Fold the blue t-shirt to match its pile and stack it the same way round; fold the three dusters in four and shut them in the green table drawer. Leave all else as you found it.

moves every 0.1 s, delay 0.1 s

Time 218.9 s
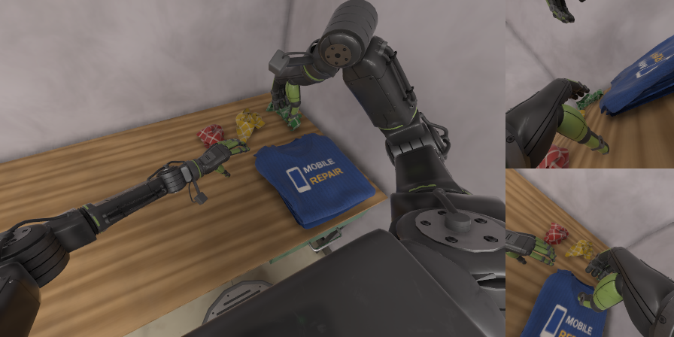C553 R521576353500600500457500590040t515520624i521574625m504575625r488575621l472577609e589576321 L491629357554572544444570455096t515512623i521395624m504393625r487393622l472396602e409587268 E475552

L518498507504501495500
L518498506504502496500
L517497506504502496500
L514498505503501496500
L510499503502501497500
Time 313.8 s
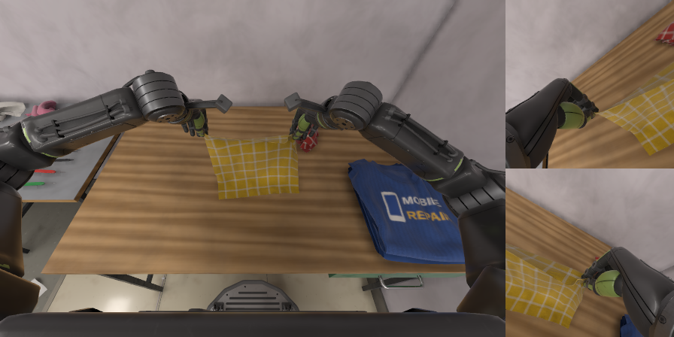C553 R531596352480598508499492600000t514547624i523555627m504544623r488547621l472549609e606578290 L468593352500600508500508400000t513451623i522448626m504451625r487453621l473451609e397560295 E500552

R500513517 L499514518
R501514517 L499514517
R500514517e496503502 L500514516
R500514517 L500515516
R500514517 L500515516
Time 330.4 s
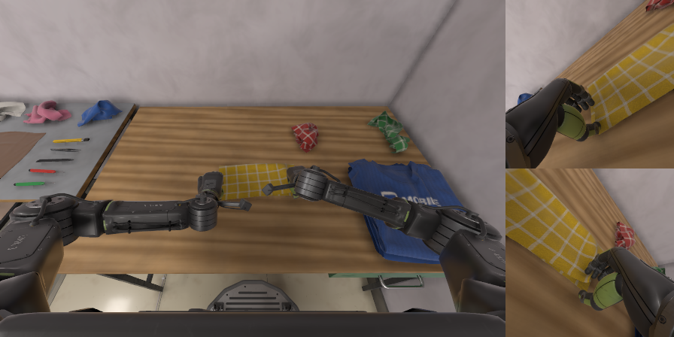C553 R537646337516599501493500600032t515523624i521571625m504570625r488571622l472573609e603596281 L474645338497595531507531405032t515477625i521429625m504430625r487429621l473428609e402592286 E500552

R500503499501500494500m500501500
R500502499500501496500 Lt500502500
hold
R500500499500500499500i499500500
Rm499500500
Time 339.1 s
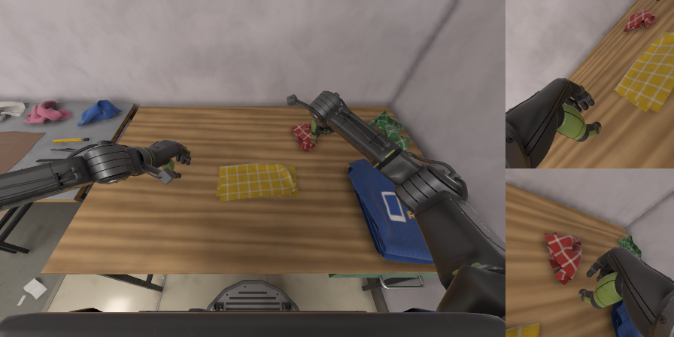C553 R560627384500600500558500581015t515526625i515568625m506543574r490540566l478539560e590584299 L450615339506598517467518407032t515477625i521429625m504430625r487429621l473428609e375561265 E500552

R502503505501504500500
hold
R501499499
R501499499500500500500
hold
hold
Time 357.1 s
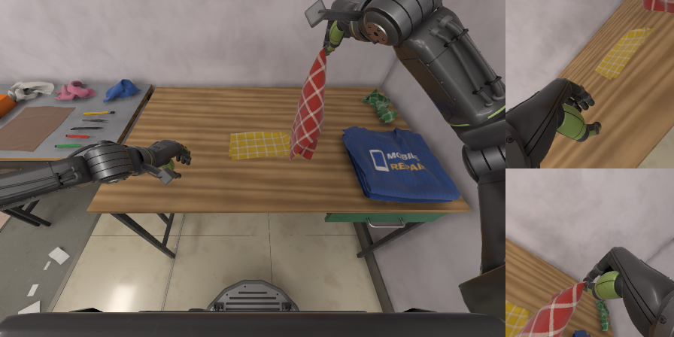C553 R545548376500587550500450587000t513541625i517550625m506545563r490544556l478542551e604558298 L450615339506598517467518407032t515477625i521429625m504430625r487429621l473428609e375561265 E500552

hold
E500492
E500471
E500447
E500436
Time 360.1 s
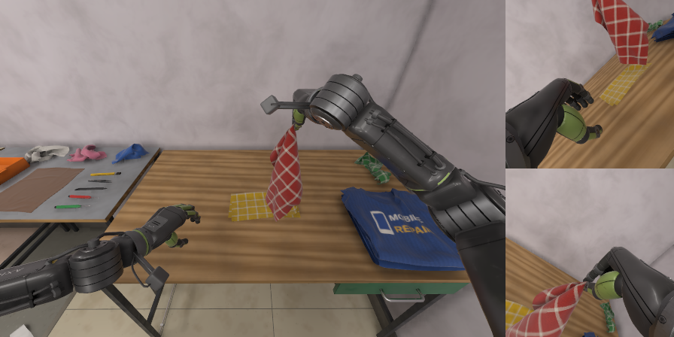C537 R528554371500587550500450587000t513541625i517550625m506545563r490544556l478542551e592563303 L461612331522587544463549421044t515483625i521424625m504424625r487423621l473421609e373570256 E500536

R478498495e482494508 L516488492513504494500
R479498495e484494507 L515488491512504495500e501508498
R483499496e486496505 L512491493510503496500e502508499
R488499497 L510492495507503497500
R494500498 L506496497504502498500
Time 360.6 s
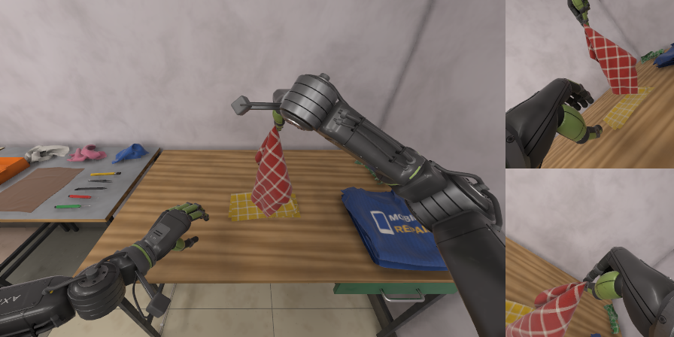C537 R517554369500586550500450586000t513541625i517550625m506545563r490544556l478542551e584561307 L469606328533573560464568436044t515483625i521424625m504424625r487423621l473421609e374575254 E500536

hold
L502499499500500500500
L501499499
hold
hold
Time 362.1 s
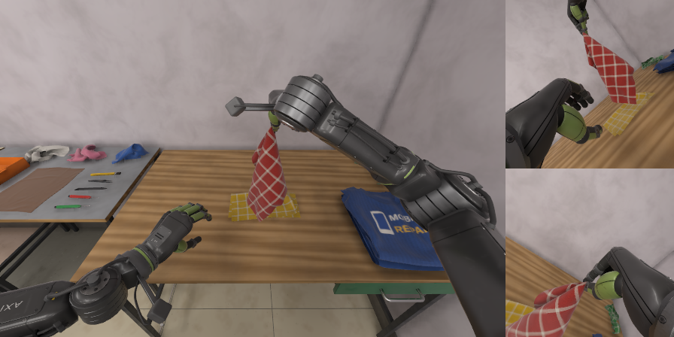C537 R515554369500586550500450586000t513541625i517550625m506545563r490544556l478542551e582561307 L470605327535571561465571439044t515483625i521424625m504424625r487423621l473421609e374576254 E500536

hold
hold
hold
hold
hold
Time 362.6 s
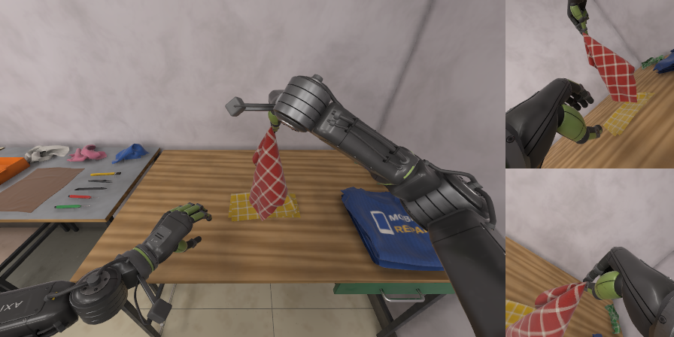C537 R515554369500587550500450587000t513541625i517550625m506545563r490544556l478542551e582561307 L470605327535571561465571439044t515483625i521424625m504424625r487423621l473421609e374576254 E500536

hold
hold
hold
hold
hold
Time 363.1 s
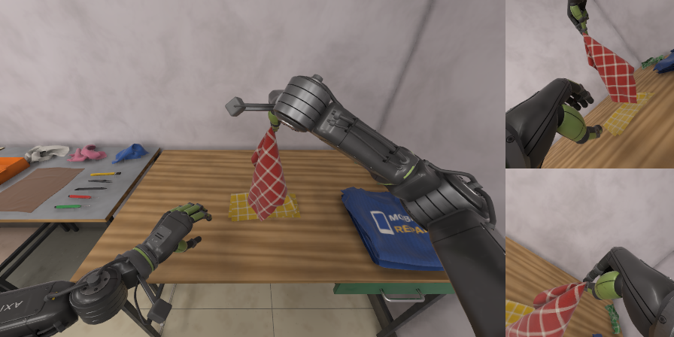C537 R515554369500587550500450586000t513541625i517550625m506545563r490544556l478542551e582561307 L470605327535571561465571439044t515483625i521424625m504424625r487423621l473421609e374576254 E500536

hold
hold
hold
hold
hold
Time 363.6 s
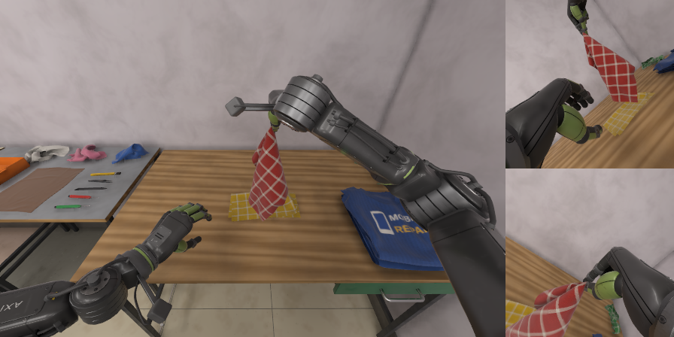C537 R515554369500586550500450586000t513541625i517550625m506545563r490544556l478542551e582561307 L470605327535571561465571439044t515483625i521424625m504424625r487423621l473421609e374576254 E500536

hold
hold
hold
hold
R501498499500499500500 L501500501499500497500t500495500i500505500m500505500r500505500l500505500
R501497499500497500500 L502500504497500494500
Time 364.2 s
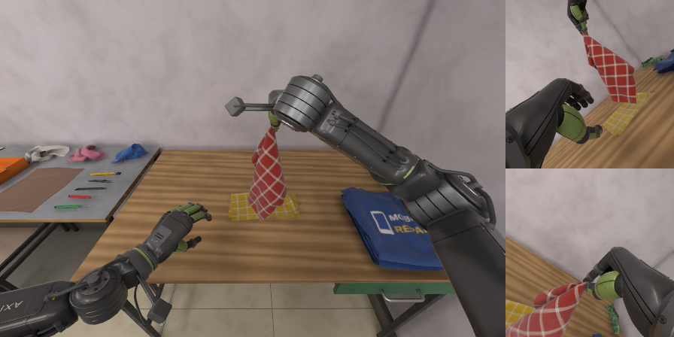C537 R515554369500587550500450587000t513541625i517550625m506545563r490544556l478542551e582561307 L470605327536571561465571439044t515483625i521424625m504424625r487423621l473421609e374576254 E500536

R500495499500495500500 L504501506494500491500i500501500m500501500
R500494499500494500500 L505502508492501489500t501487497i500506499m500502499
R501494500500493500500 L505503508492501488500t500496499i500502500m500501500
R501494500500493500500 L504503509492500488500t501491498i500506499m500504500
R500494499501493500500t505526489i505476488 L505503508492500487500t500506502i500498501m500500501
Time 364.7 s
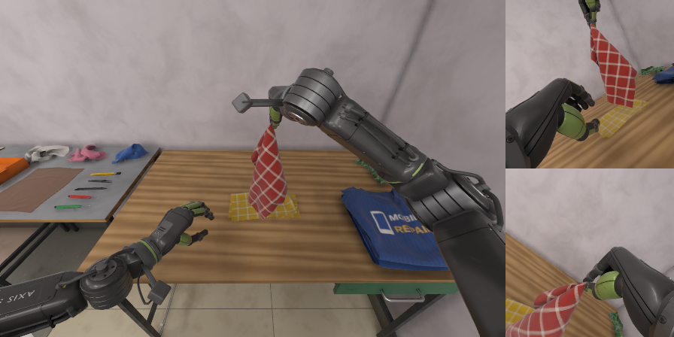C537 R514552369495587550491450586000t513541625i517550625m506545563r490544556l478542551e584561306 L472607331549570552478568430027t515472623i521431625m504429625r487428621l472426609e375578255 E500536

R499493499501493501500t505525490i505477489 L505502508493501487500
R500494499500494501500t504522491i504480491 L504503508493501488500t499507501
R501494500500494500500 L504503509492500488500i500499500
R500494500500493500500t504523491 L505503509492500487500
R500494500500493500500 L505503509492501487500
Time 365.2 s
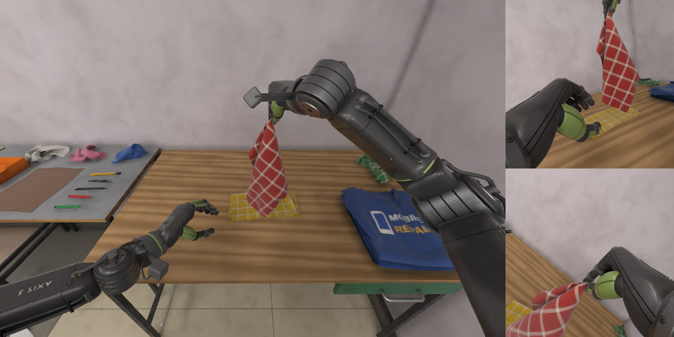C537 R513549369489586549480450584000t513540625i517549625m506545563r490544556l478542551e587561305 L475609336566563542492560421034t515477624i521429626m504429625r487428621l472426609e377583256 E500536

R500494499500493500500 L505503508492501488500
R500494499500493500500 L505503508492500488500e506510504
R500493499500493500500 L505503508492500487500e507512504
R500493500501494500500 L505504508493501488500
R500494500501494500500 L505504508493501488500
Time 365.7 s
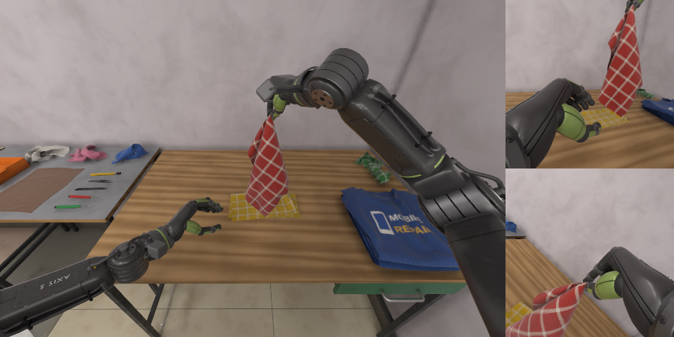C537 R513546370483587547469450581000t512540625i517549625m506545563r490544556l478542551e588560304 L478610340580551532504548412034t515478624i521429626m504429625r487428621l472426609e380589258 E500536

R500494500500493501500 L505503508492500488500
R500494500500493501500 L505504508492500487500
R500494500500493500500 L505504508492500487500
R500494499500494500500 L505504508492500488500
R500493499500494500500 L506503509493501488500
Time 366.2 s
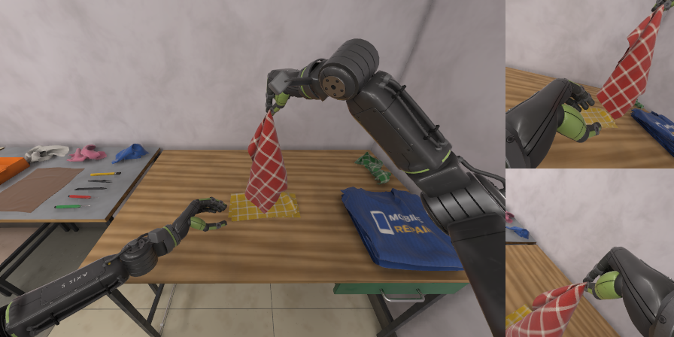C537 R512544370477586544460450577000t512540625i517549625m506545563r490544556l478542551e589560304 L480612345590535525513532406034t515478624i521429626m504429625r487428621l472426609e385598258 E500536

R499493500500493500500 L506504508492501487500
R499494500500493500500 L505504508492500487500
R499494499500493500500 L505504508492500488500
R500494499501493500500 L506504508492501488500
R500494500501494500500 L506504508492501488500
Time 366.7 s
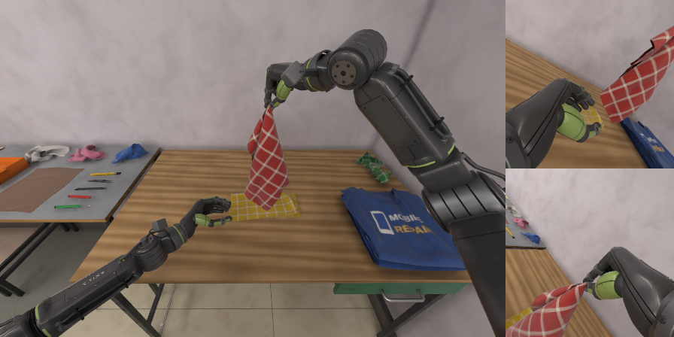C537 R511541371471587541451450571000t512540625i517549625m506545563r490544556l478542551e589559304 L483614350597516519517514403034t515478624i521429626m504429625r487428621l472426609e392607259 E500536

R500494500500494500500 L506504507493500488500
R499494499500495500500 L504502506494500490500
R500496499500496500500 L503502504496500493500
L501500502498500497500
L501499499499500499500
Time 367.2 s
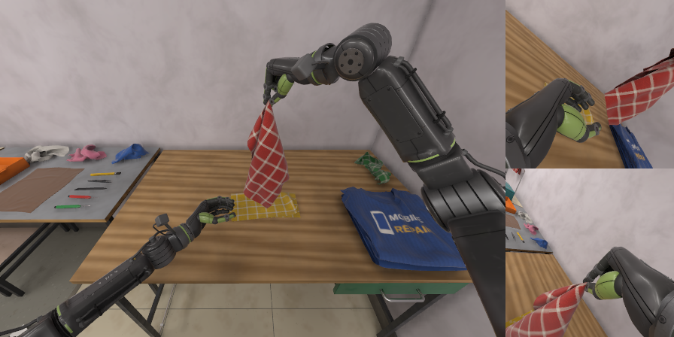C537 R510539371468587538444450566000t511540625i517549625m506545563r490544556l478542551e588558304 L486616354598500518518501402034t515478624i521429626m504429625r487428621l472426609e398613260 E500536

L500499499
hold
hold
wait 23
L505500502500502500500
L511503506500505500500
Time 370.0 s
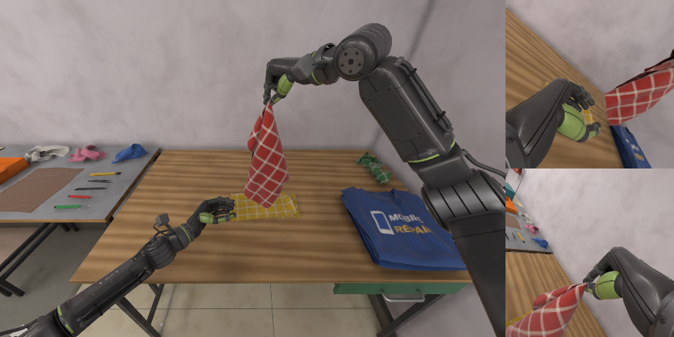C537 R510539371468587538444450566000t511540625i517549625m506545563r490544556l478542551e588558304 L486616354598500518518500402034t515478624i521429626m504429625r487428621l472426609e398613260 E500536

L516505510500509500500
L519506512500511500500e511489530
L520504511500512500500
L519503509500512500500
L519502507500512501500
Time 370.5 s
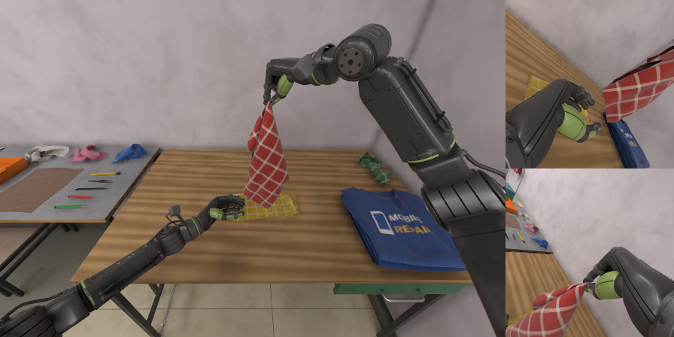C537 R510539371468587538444450566000t511540625i517549625m506545563r490544556l478542551e588558304 L494619358600500501501500400034t515478624i521429626m504429625r487428621l472426609e403609272 E500536

L519501504500511501500
L518499501
L517499500500502500500
L517498498
L516497498
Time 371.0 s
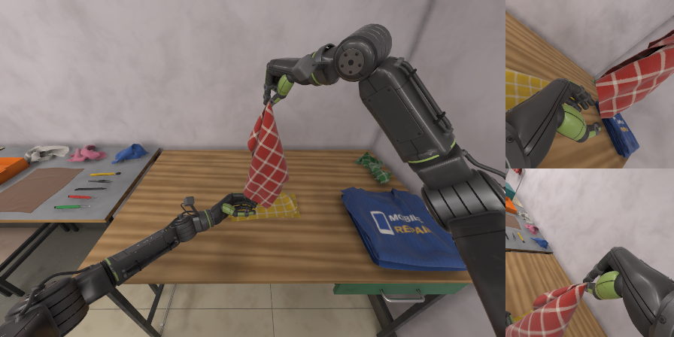C537 R510539371468587538444450566000t511540625i517549625m506545563r490544556l478542551e588558304 L504620360599500486486500401034t515478624i521429626m504429625r487428621l472426609e410606281 E500536

L515496496
L514496495
L511496495
L508496496
L504497498
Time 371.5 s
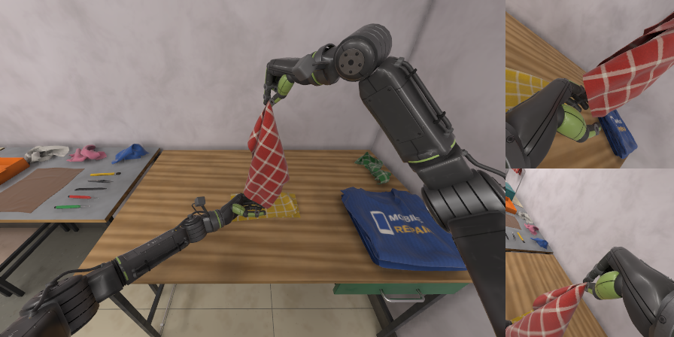C537 R510539371468587538444450566000t511540625i517549625m506545563r490544556l478542551e588558304 L512618358599500486486500401034t515478624i521429626m504429625r487428621l472426609e413607283 E500536

hold
hold
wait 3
L499499499
hold
hold
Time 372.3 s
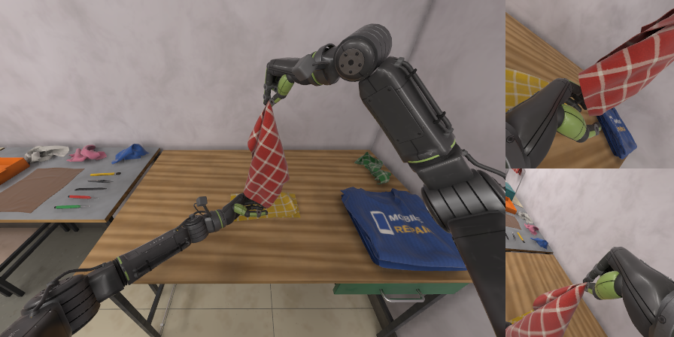C537 R510539371468587538444450566000t511540625i517549625m506545563r490544556l478542551e588558304 L512618358599500486486500401034t515478624i521429626m504429625r487428621l472426609e413607283 E500536

hold
Lt500495500i500506500m500505500r500505500l500505500
hold
Li500506500m500506500r500505500l500505500
Lt500496500i500506500m500506500r500505500l500505500
Lt500496500i500506500m500506500r500505500l500505500
Lt500496500i500506500m500506500r500505500l500505500
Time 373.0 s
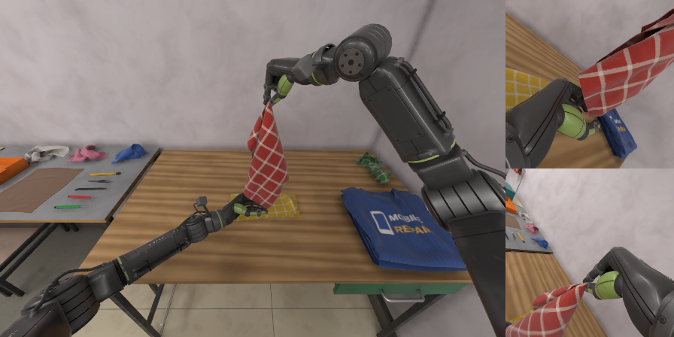C537 R510539371468587538444450566000t511540625i517549625m506545563r490544556l478542551e588558304 L512618358599500486486500401021t515472624i521436626m504436626r487434622l472433609e413607283 E500536

Lt500496500i500506500m500506500r500505500l500505500
Lt500496500i500506500m500506500r500505500l500505500
Lt500496500i500507499m500506499r500505500l500505500
Lt500496500i500506499m500506499r500505500l500505500
Lt500496500m500504500r500505500l500505500
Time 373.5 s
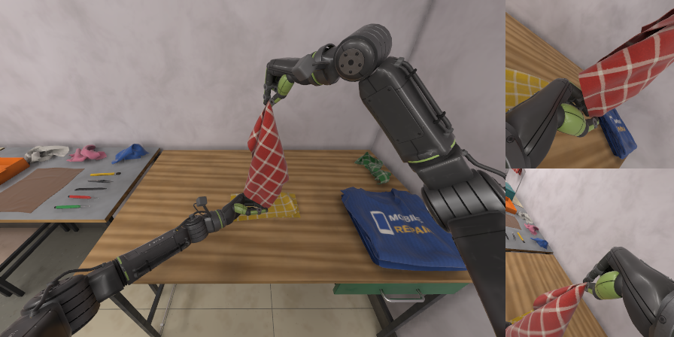C537 R510539371468587538444450566000t511540625i517549625m506545563r490544556l478542551e588558304 L512618358599500486486500401005t515466624i521446626m504446625r487442622l472441609e413607283 E500536

Lt500495500i500503500m500504500r500505500l500505500
Lt500495500i500504499m500505500r500505500l501505500
Lt500494500r500505500l501505500
Lt500493500r500504500
Lt501489496i499506498m500503498
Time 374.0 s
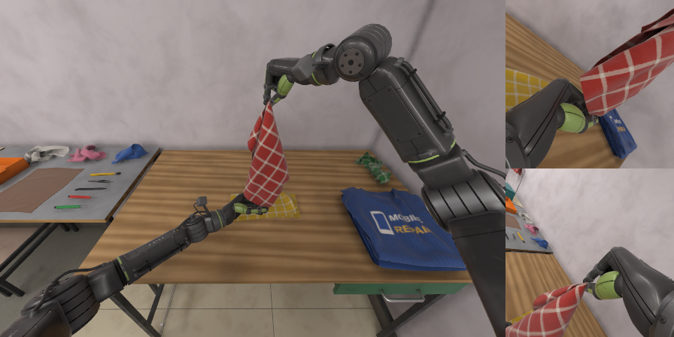C537 R510539371468587538444450566000t511540625i517549625m506545563r490544556l478542551e588558304 L512618358599500486486500401000t515463625i522449626m504452626r487450622l472449609e413607283 E500536

Lt503473488i498515494m501507496l500501500
Lt506460478i497523489m501511494
Lt507458475i496525487m501512493
Lt507460476i495523488
Li496524488
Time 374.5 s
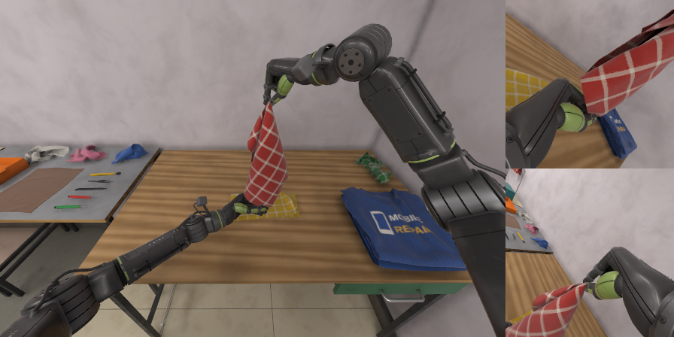C537 R510539371468587538444450566000t511540625i517549625m506545563r490544556l478542551e588558304 L512618358599500486486500401000t513458624i522450626m505453626r487453622l473451609e413607283 E500536

hold
hold
Li496524487
hold
Lt508461477
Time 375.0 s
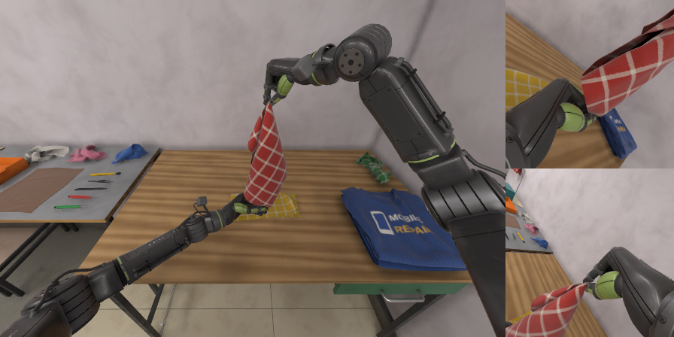C537 R510539371468587538444450566000t511540625i517549625m506545563r490544556l478542551e588558304 L512618358599500486486500401000t513457624i522450625m504453625r487453622l473451609e413607283 E500536

hold
hold
hold
hold
hold
